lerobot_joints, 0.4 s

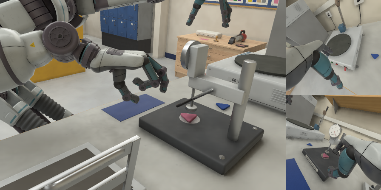R joints -27 55 68 142 49 -44 44, 516 -506 966, 51 5 -86, 85 -20 49, 40, tips 22 17 146, 22 100 147, 8 54 93. L joints 134 18 -76 99 65 -98 76, 744 -117 1113, 0 0 -100, -100 0 0, 119, tips 22 14 152, 30 -130 154, 6 -130 154. Torso joints 320. Camera 495 -1090 1224, 1 91 -41, 100 1 4
{"right_j1.pos": -26.6, "right_j2.pos": 55.3, "right_j3.pos": 67.9, "right_j4.pos": 141.7, "right_j5.pos": 49.3, "right_j6.pos": -43.8, "right_j7.pos": 43.6, "right_grip.pos": 34, "right_thumb_x.pos": 21.8, "right_thumb_y.pos": 16.7, "right_thumb_z.pos": 145.8, "right_index_x.pos": 22.0, "right_index_y.pos": 100.0, "right_index_z.pos": 147.4, "right_middle_x.pos": 8.4, "right_middle_y.pos": 54.1, "right_middle_z.pos": 92.5, "left_j1.pos": 134.4, "left_j2.pos": 17.6, "left_j3.pos": -76.3, "left_j4.pos": 98.8, "left_j5.pos": 65.3, "left_j6.pos": -98.2, "left_j7.pos": 76.3, "left_grip.pos": 100, "left_thumb_x.pos": 21.5, "left_thumb_y.pos": 13.5, "left_thumb_z.pos": 151.9, "left_index_x.pos": 29.9, "left_index_y.pos": -129.7, "left_index_z.pos": 153.6, "left_middle_x.pos": 5.8, "left_middle_y.pos": -130.2, "left_middle_z.pos": 154.5, "t1.pos": 319.6}

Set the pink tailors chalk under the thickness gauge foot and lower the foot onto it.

{"right_j1.pos": -17.5, "right_j2.pos": 53.8, "right_j3.pos": 59.3, "right_j4.pos": 135.1, "right_j5.pos": 43.0, "right_j6.pos": -39.7, "right_j7.pos": 56.5, "right_grip.pos": 34, "right_thumb_x.pos": 22.3, "right_thumb_y.pos": 16.3, "right_thumb_z.pos": 145.7, "right_index_x.pos": 22.1, "right_index_y.pos": 99.9, "right_index_z.pos": 147.5, "right_middle_x.pos": 8.4, "right_middle_y.pos": 54.2, "right_middle_z.pos": 92.7, "left_j1.pos": 134.4, "left_j2.pos": 17.6, "left_j3.pos": -76.3, "left_j4.pos": 98.7, "left_j5.pos": 65.2, "left_j6.pos": -98.2, "left_j7.pos": 76.2, "left_grip.pos": 100, "left_thumb_x.pos": 21.5, "left_thumb_y.pos": 13.5, "left_thumb_z.pos": 151.9, "left_index_x.pos": 29.9, "left_index_y.pos": -129.7, "left_index_z.pos": 153.6, "left_middle_x.pos": 5.8, "left_middle_y.pos": -130.2, "left_middle_z.pos": 154.5, "t1.pos": 319.5}
